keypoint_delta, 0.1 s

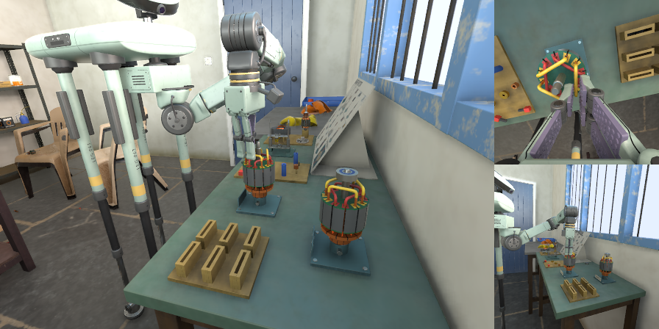R -6 183 553, 0 100 1, -53 1 -85, 8. Base. Camera 341, -2 37 93, 100 5 0

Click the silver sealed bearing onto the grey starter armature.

R500484500502499504498499496 B500500500
